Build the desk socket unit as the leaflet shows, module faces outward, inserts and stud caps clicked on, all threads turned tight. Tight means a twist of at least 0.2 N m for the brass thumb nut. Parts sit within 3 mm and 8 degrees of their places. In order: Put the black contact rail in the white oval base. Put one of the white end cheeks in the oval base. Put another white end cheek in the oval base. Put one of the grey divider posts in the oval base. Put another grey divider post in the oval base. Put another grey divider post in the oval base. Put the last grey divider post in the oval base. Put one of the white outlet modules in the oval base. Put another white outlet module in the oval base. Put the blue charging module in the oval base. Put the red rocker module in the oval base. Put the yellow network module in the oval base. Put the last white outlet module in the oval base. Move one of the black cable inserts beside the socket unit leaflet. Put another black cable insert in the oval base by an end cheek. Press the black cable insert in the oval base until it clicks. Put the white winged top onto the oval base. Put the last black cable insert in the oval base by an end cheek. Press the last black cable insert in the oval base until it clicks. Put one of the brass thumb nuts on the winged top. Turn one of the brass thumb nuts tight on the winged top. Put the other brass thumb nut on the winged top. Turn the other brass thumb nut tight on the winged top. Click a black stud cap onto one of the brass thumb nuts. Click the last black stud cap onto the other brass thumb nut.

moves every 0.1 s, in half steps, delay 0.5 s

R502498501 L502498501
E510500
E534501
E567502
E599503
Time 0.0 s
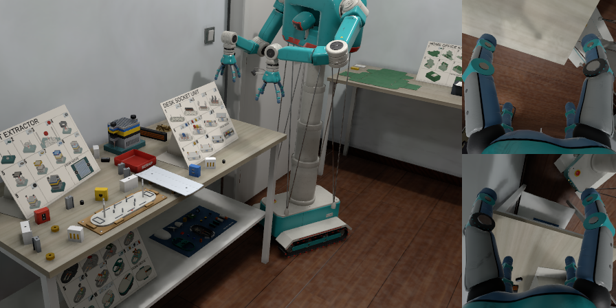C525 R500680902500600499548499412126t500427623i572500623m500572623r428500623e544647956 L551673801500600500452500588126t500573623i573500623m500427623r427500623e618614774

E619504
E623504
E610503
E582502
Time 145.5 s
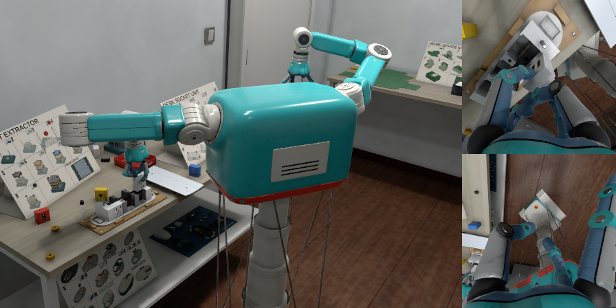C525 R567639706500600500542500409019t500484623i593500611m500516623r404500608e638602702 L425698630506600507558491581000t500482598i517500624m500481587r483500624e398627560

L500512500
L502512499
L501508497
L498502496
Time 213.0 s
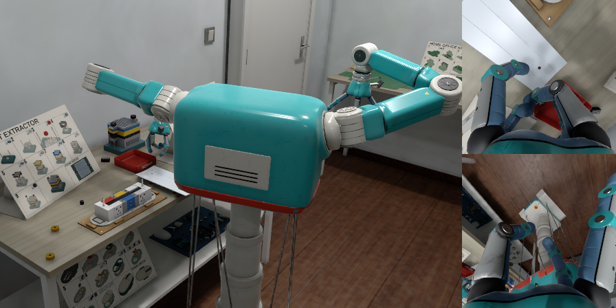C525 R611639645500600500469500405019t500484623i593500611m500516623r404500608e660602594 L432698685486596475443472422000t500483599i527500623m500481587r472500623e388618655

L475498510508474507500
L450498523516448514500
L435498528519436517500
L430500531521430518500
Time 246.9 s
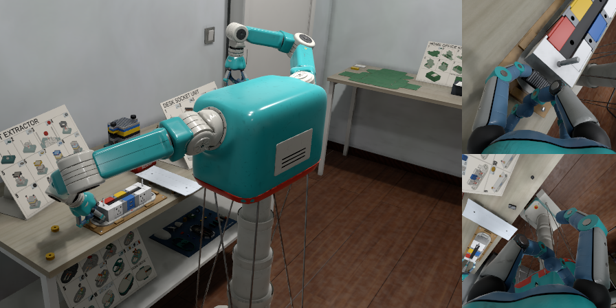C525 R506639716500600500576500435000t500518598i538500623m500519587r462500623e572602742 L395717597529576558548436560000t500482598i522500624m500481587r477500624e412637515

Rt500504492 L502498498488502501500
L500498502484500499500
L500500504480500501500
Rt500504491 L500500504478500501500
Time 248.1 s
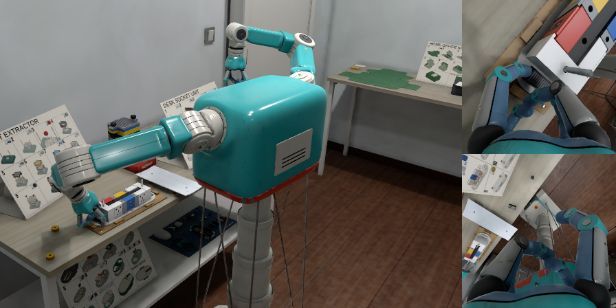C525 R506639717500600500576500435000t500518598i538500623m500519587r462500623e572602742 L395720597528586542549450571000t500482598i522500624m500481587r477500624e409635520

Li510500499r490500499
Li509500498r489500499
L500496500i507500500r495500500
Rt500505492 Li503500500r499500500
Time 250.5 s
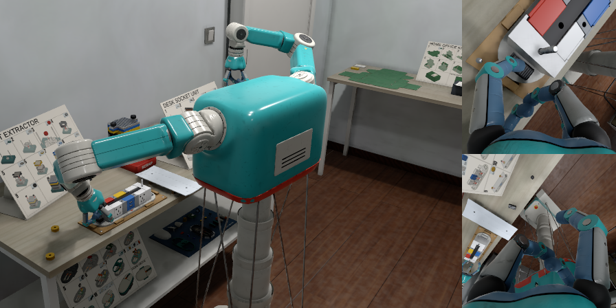C525 R506639716500600500576500435000t500518599i538500623m500519587r462500623e572602742 L401716592528587542549450571000t500483598i533500623m500481587r466500623e411630516

Rt500505492 L502512498i502500501
L502516496i504500502
Rt500504491 L504518496i506500503
Rt500504491 L504520494i506500503
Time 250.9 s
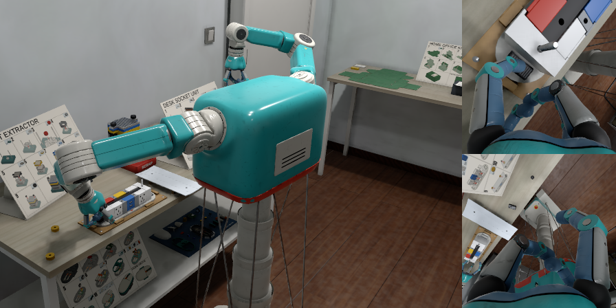C525 R507639717500600500576500435000t500518598i538500623m500519587r462500623e572602742 L402717592527586542550450571000t500482598i532500623m500481587r466500623e412630515

hold
hold
L504500494
Rt500504492 L504482494
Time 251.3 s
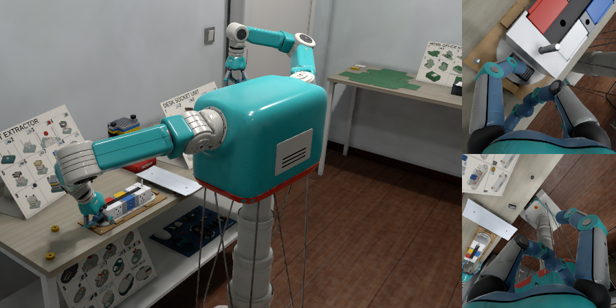C525 R507639717500600500576500435000t500518599i538500623m500519587r462500623e572602742 L401718593526586543550449570000t500483598i531500621m500481587r466500623e412631515

L500468498i507500503
Rt500504491 L496460504496500498500i502500501
L477460521490502505500i498500499
L456464535486502507500i496500498
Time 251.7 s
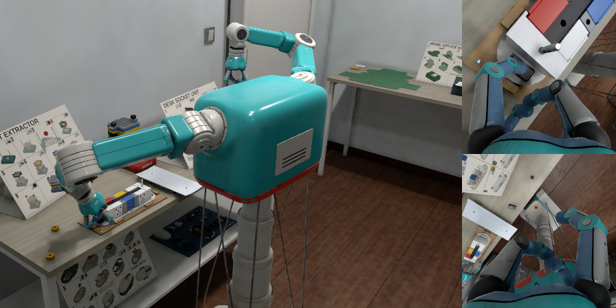C525 R507639717500600500576500435000t500518598i538500623m500519587r462500623e572602742 L401718593526586544550449570000t500482598i531500622m500481587r466500623e412631515

Rt500505491 L465478526490502505500
L488492509i498500499
Rt500505492
hold
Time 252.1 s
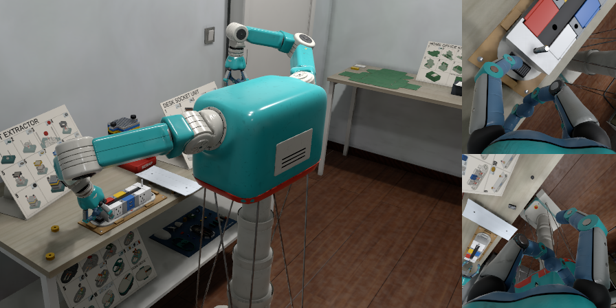C525 R507639716500600500576500435000t500518598i538500623m500519587r462500623e572602742 L401712593527587540550451572000t500482598i537500625m500481587r466500623e412627515

Rt500504491
hold
L502482500498502502500
L502452500496508506500
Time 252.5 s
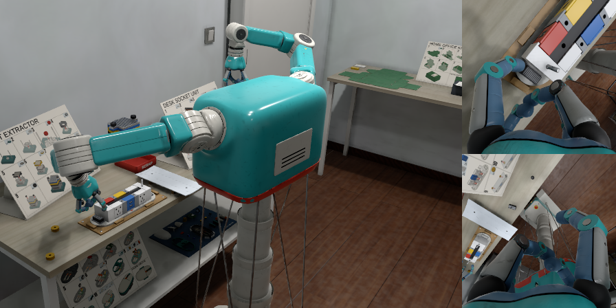C525 R506639717500600500576500435000t500518598i538500623m500519587r462500623e572602742 L395708597525590535552457574000t500482598i534500623m500481587r466500623e409628519

L507438526497516512500
Rt500505492 L518448567495524514500
L528468603493528516500
Rt500505491 L533484618491526517500e454532605
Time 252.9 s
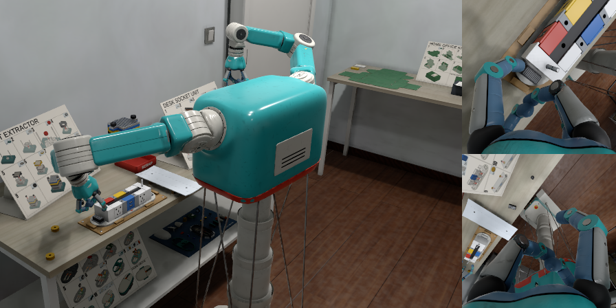C525 R506639717500600500576500435000t500518598i538500623m500519587r462500623e572602742 L395708597525590535552457574000t500482598i533500623m500481587r466500623e409628519

Rt500504491 L535494620491526515500
L539498620493526514500
L547502618493526514500
L555504613491526513500
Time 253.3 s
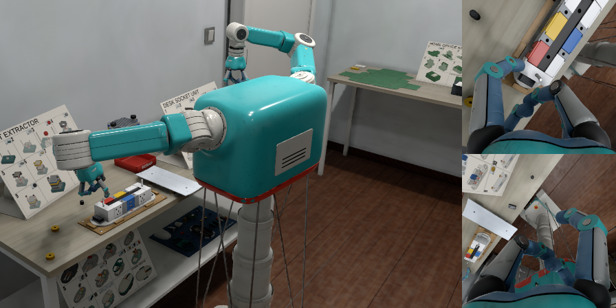C525 R507639716500600500576500435000t500518599i538500623m500519587r462500623e572602742 L398698607521594529566465567000t500483598i533500623m500481587r466500623e407625523

Rt500504492 L566506606491526513500
L578510598491526513500
Rt500504491 L585514591491528513500
L589516589491528513500
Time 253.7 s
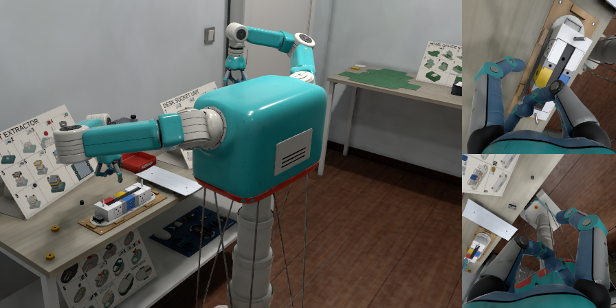C525 R506639717500600500576500435000t500518598i538500623m500519587r462500623e572602742 L405697633515597519581477554000t500482598i533500623m500481587r466500623e398633547

L589516587491526511500
L589518583493524510500
L572526564494520508500
Rt500505492 L540540534496512504500
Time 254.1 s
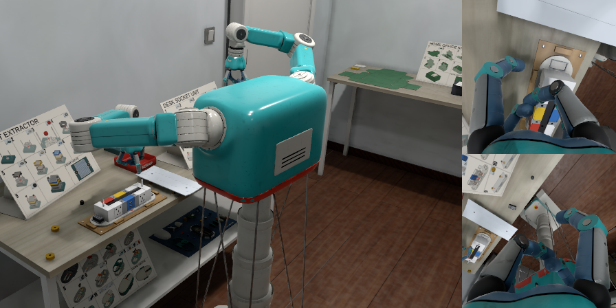C525 R506639717500600500576500435000t500518598i538500623m500519587r462500623e572602742 L420699655509599509592489538000t500483598i533500623m500481587r466500623e399637576

L513538509
Rt500505491 L502518500
hold
Rt500504491
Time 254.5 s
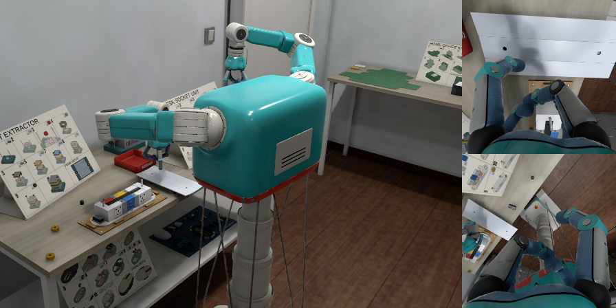C525 R506639717500600500576500435000t500517598i538500623m500519587r462500623e572602742 L439704673502600501598498520000t500482598i533500623m500481587r466500623e411640603

hold
Rt500504492 Lt500499497i504500501m500499504r496500501
Lt500524521i523500502m500483525r477500502
Lt500569530i550500494m500451533r450500494
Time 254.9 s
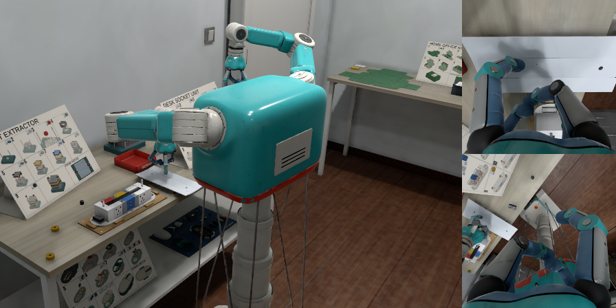C525 R506639717500600500576500435000t500518599i538500623m500520587r462500623e572602742 L442710676500600500599500517000t500482598i533500623m500481587r466500623e416643610

Rt500504491 Lt500605508i562500479m500421512r438500479
Lt500596482i550500473m500431490r450500473
Li528500478
Lt500524479m500484485
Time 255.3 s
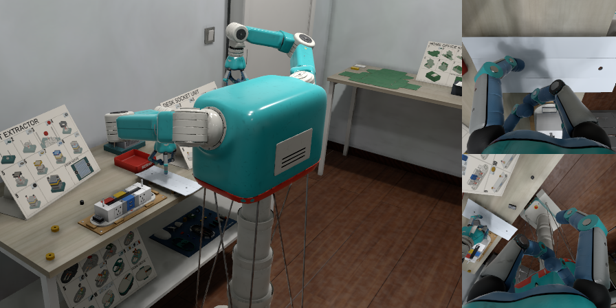C525 R506639717500600500576500435000t500518599i538500623m500519587r462500623e572602742 L442710676501600500599499517000t500483600i535500624m500481588r464500624e416643610

Lt500508491
Rt500505492
E491500
Rt500505491 E467502
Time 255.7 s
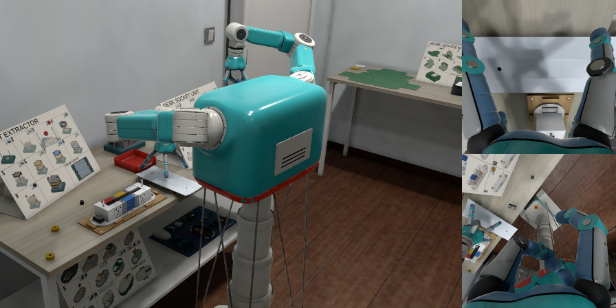C525 R506639717500600500576500435000t500518598i538500623m500519587r462500623e572602742 L442710676501600500599499517126t500591613i599500606m500404609r402500606e416643610

Rt500504491 E436504
E411506
E404506
E419505
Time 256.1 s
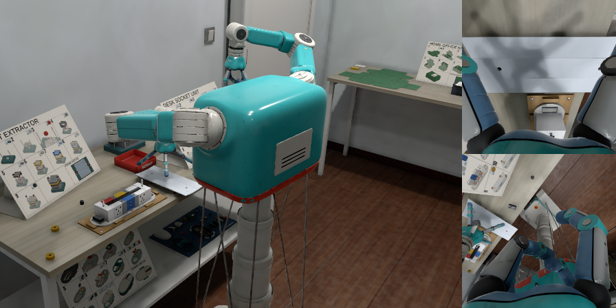C525 R506639717500600500576500435000t500518599i538500623m500519587r462500623e572602742 L442710676501600500599499517126t500604600i604500600m500396600r396500600e416643610

Rt500504492
L502498499
Rt500504491
hold
